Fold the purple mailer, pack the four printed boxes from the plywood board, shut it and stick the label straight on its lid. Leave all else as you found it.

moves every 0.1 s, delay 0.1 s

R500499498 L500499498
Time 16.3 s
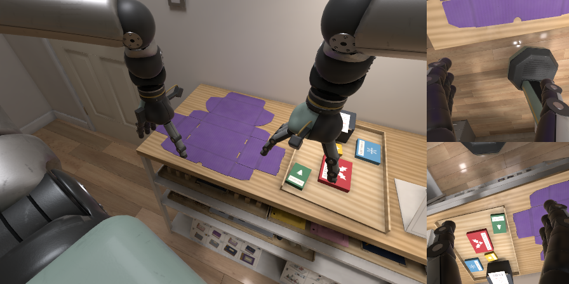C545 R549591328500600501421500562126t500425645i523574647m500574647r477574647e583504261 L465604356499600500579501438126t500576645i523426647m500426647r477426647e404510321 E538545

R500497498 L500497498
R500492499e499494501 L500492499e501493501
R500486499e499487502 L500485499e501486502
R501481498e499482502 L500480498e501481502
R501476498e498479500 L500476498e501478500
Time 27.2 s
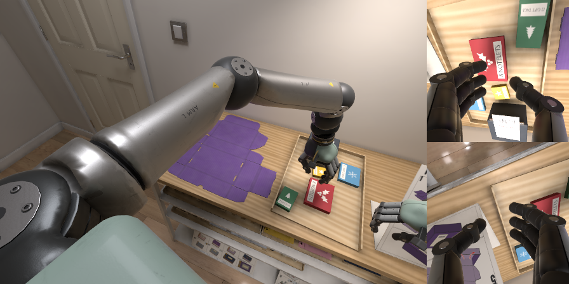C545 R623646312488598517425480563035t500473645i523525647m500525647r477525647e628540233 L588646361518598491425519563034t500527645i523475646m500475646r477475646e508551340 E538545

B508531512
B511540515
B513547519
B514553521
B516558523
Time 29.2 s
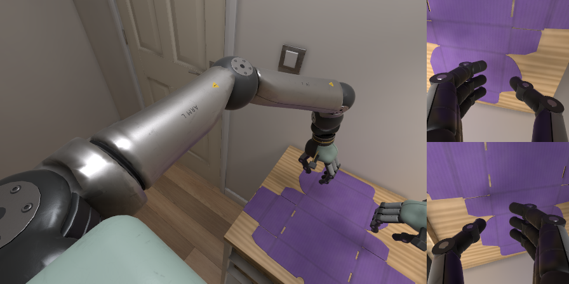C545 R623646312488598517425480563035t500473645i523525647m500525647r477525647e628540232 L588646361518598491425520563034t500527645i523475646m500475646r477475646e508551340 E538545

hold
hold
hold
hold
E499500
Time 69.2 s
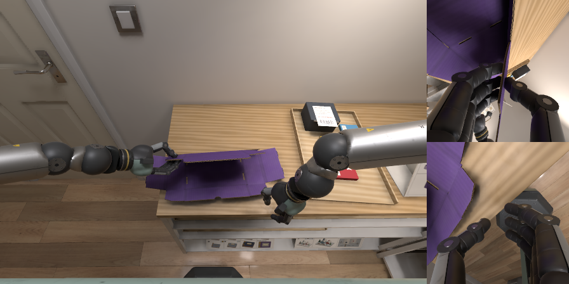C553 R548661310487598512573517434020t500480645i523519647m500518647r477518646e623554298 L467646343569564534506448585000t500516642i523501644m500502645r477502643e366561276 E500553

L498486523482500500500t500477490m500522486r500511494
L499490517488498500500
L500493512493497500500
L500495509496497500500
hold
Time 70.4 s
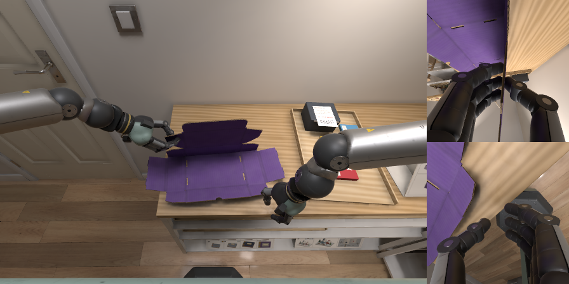C553 R548661309487598512573517434020t500480645i523519647m500518647r477518646e623554297 L466639355570570515502477597000t500516643i523501644m500502645r477502643e374555288 E500553

Lm500522485
L500500499500500500500
hold
hold
Rt500497500i500503500m500504500r500504500 L500499508497497500500t500488495i500506497m500512493r500506497
Rt500493500i500506500m500507500r500507500 L500498517493493499500t500499500i500501500m500501500r500501500
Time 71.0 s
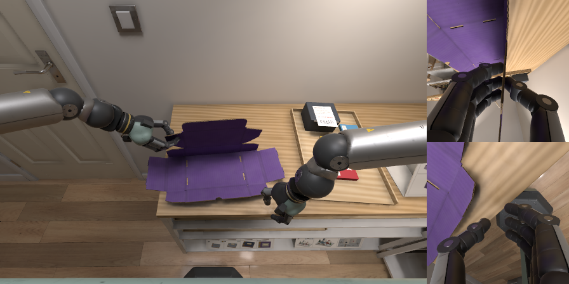C553 R548661310487598512573517434020t500480645i523519647m500518647r477518646e623554298 L465639356570570515501478598000t500516643i523501644m500502645r477502643e374555289 E500553

Ri500506500 L501499520492492499500t500501500i500499500m500499500r500499500
R501499500 L501500521492492499500
L501501522491491498500t500500499i500499500m500499500r500498500
L500502522490491498500t500501500i500499500m500499500r500498500
L500503523490491498500t500504500i500494500m500495500r500494501
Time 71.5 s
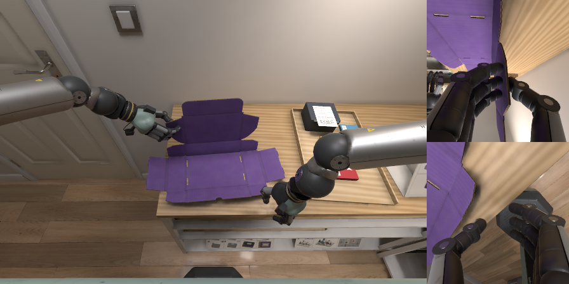C553 R548660310487598512573517434034t500473645i523525647m500525647r477525646e623554297 L465639368570570515485494599001t500519643i523499645m500500646r477501643e379557294 E500553

L498503523491490498500t500511501i500484501m500485500r500485502
R500499499 L494503518493492499500t500516501i500479501m500480500r500479502
R497499499500501500500 L489501512495495499500t500516502i500479502m500477501r500478503
R481503500503508502500 L481499507497497499500t500515501i500482501m500479501r500480502
R464507501505516503500 L473500503499498500500t500513501i500485501m500483501r500483501
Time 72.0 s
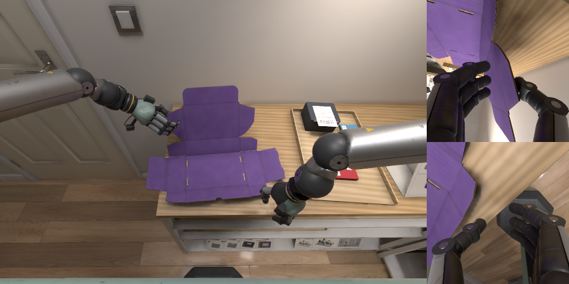C553 R547661310487598513571518432034t500473645i523525647m500525647r477525646e622554298 L461640378570570514472508596037t500534645i523477646m500479646r477479646e384559300 E500553

R456506500506519504500 L467500501t500512500i500487500m500486500r500486500
R456503498507519504500 L467500498499499500500t500508500e494494493
R456501493507519504500 L483500488497494503500t500503500
R460500491506518504500e435511529 L504500478494489506500r500497500
R476499493504512503500e457506517 L512500474493486507500t500498500
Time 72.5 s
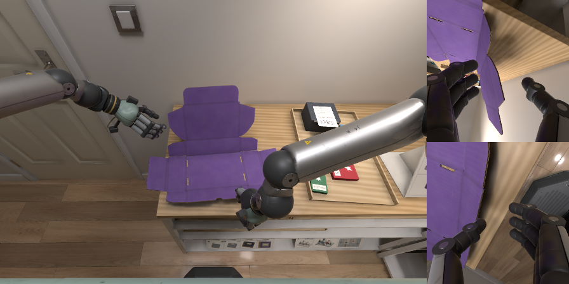C553 R523663308486595528543532415034t500473645i523525647m500525647r477525646e599562313 L449641375567572517465511593066t500546645i523463646m500463646r477463646e380557295 E500553

R493499497 L513500474493486507500
L514500474493487507500t500497500
L515501475492487508500t500497500
L514502477492486508500t500496500
R500499499 L514504479493486507500t500496500
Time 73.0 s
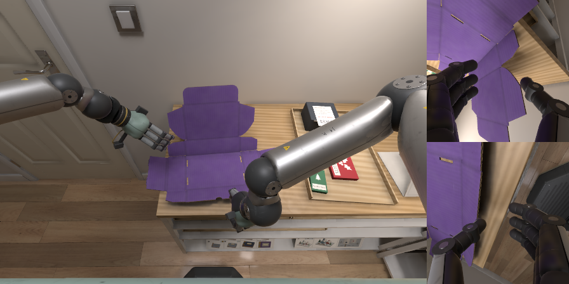C553 R519663308487594532536534413034t500473645i523525647m500525647r477525646e587564318 L455642362551583521440517578063t500543645i523462646m500462646r477462646e375555290 E500553

L514506482493486507500
L515508485493486507500
L518510488492486507500e521499522
L519511491492487507500e525497525
L520513494493487507500
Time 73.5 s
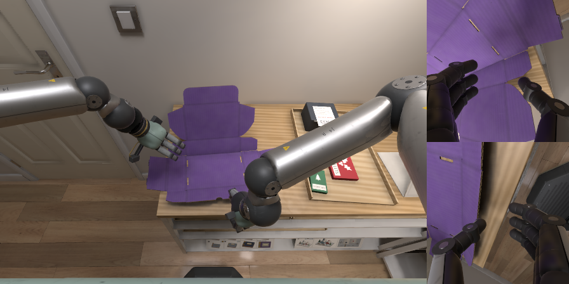C553 R519663308487594532536534413034t500473645i523525647m500525647r477525646e588564318 L463647354534592521419517556060t500540645i523462646m500462646r477462646e381556297 E500553

L520514495493486507500
L520513496492486507500
L519514496492486507500
L520515496493486507500
L519515496493486507500
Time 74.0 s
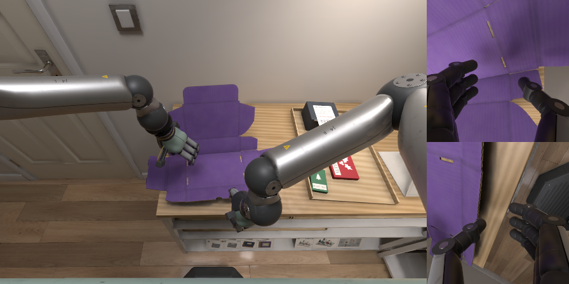C553 R519662308487594532536534413034t500473645i523525647m500525647r477525646e587563318 L473654352517598514406512531060t500540645i523462646m500462646r477462646e399556310 E500553

L519514496493486507500
L520514496492486508500
L519515496492486508500
L518514496494487507500
L511508497496492504500
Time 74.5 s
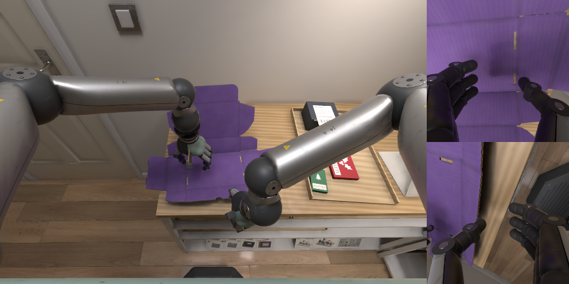C553 R519662308487594531536534413034t500473645i523525647m500525647r477525646e587563318 L483663350501600502400501503060t500540645i523462646m500462646r477462646e421561319 E500553

L502501498499498501500
hold
hold
hold
hold
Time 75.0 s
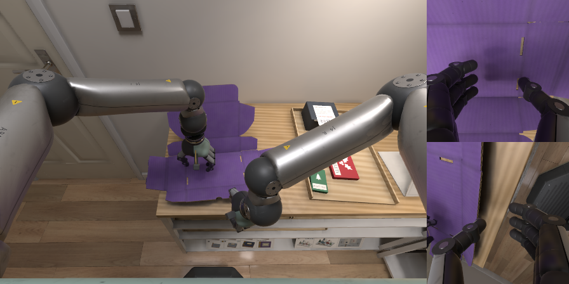C553 R519662308487594532536534413034t500473645i523525647m500525647r477525646e587563318 L485664350499600500400499499060t500540645i523462646m500462646r477462646e427563320 E500553

R501504506502497501500 L503508505500497500500
R501508513504495502500 L505516509500494500500
R501510516504495502500 L505518508500494500500
R501509514503495502500 L504515506500495500500
R500510508502497501500 L502513502
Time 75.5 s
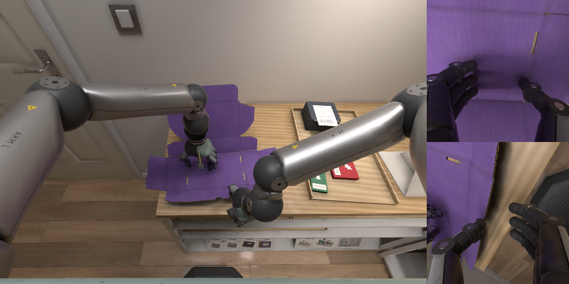C553 R519666313482592535540539417034t500473645i523525647m500525647r477525646e593566315 L486671353498600499400498492060t500540645i523462646m500462646r477462646e430567320 E500553

R500509503502499500500 L500510500
R499505501501499500500 L498509499
Lm500498501r500498501
Li500499501
Li500498501
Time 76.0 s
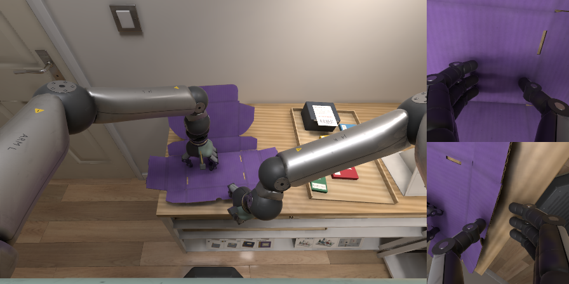C553 R519669316481591536542541419034t500473645i523525647m500525647r477525646e597568315 L487672355499600500400499490059t500540645i523463646m500463646r477463646e432569321 E500553

Lm500497501r500497501
Lt500499500
R499500501
R498500501 Li500497501m500496501r500496501
Lm500496502r500496502
L498509499
Lm500496502r500496502
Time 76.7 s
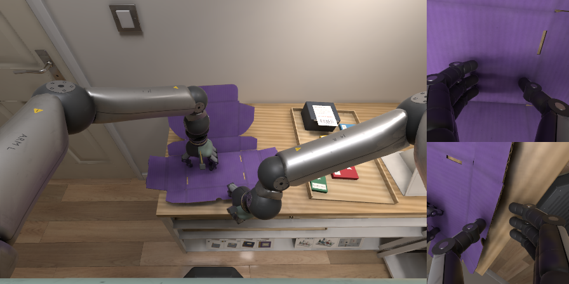C553 R519669316481591536542541419034t500473645i523525647m500525647r477525646e597568315 L487672355500600500400500490059t500540645i523463646m500463646r477463646e432569321 E500553

Li500497501m500495501
R500500504 Lm500495501r500495501
R499500511
R498498516499500500500 Lt500499501
R498495517498500499500e497489503 Lm500494501r500495501
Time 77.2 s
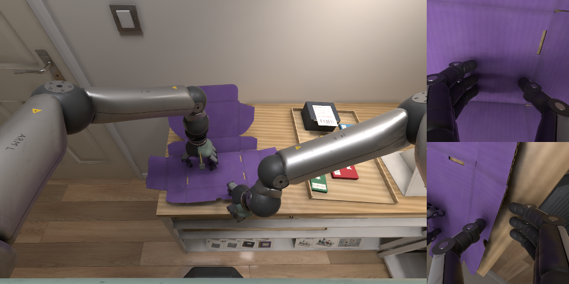C553 R519669319481591536542541419034t500473645i523525647m500525647r477525646e597568315 L487672355500600500400500490059t500540645i523462647m500463647r477463647e431569321 E500553

R499490517496500498500e493483505 Lr500494501
R498485518494500497500e492482506 L499509499
R497483519494500497500e492482506
R498483521494500497500 Lm500494501
R498486524495500497500i500496499
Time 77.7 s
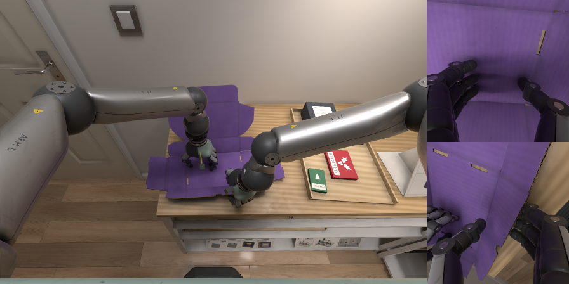C553 R518664328485595529544533416034t500473645i523528647m500525647r477525646e594561317 L487673355500600500400500490059t500539645i523461647m500462647r477462647e432569321 E500553

R497491525495500497500i500494498
R496496526495500497500i500491498 Lt500501500
R496501528496500497500i500489497
R496506527496500498500i500488498
R497511523496499498500i500487498 Li500500501
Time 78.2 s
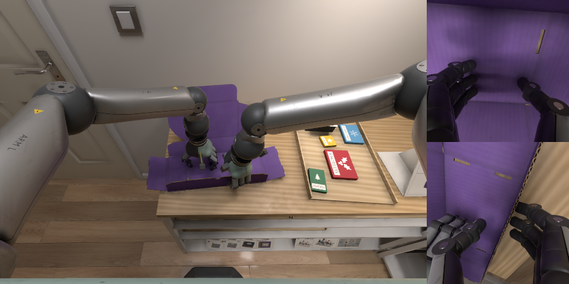C553 R516661340490598519545521413035t500473645i523531647m500525647r477525646e589556319 L487673355500600500401500490059t500539645i523461647m500462647r477462647e432569321 E500553

R499506510498499498500i500487498 Lt500502500
R503492491i500486497
R508481481499501502500i500487497 Li500501500
R515478481497503505500 Lm500495500
R522480487495506508500
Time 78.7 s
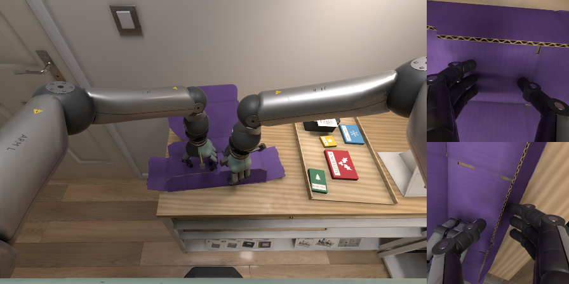C553 R517659341492599514544516412035t500473645i523521645m500525647r477525646e589555319 L488673355500600500401500490059t500539645i523461647m500462647r477462647e432569321 E500553

R528484493493508510500i500498500
R531490494492509512500i500502501e548499473 Lt500502500
R533497493492509512500i500507502 Lt500502500i500501500
R534502492492509512500i500508502 Lr500494501
R534505491491510513500 Lt500502501m500497501
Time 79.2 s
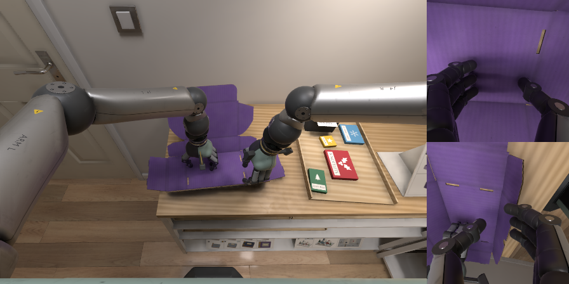C553 R530652336476597505530512405035t500473645i523518645m500525647r477525646e613554306 L487673355500600500401500490061t500539645i523461647m500460647r477463647e431569321 E500553

R533506491491510512500 Lr500493501
R533505492492509512500 Li500502501m500498501
R525504494494507509500
R512502496497503504500
R501500499499501501500 Li500501500
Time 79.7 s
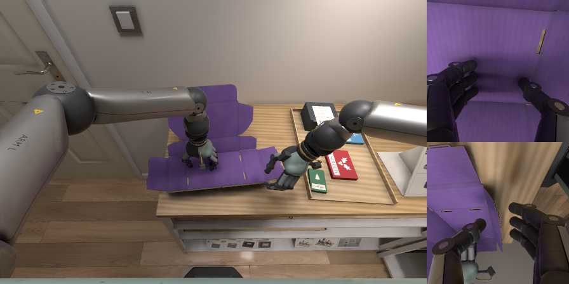C553 R549655332454589496510501401035t500473645i523524647m500525647r477525646e631558287 L487673355500600500401500490061t500540645i523462647m500461647r477462647e431569321 E500553

Lm500498500
hold
R500500500
R499502500t500502500i500498500m500498500r500499500
R496515502500499500500
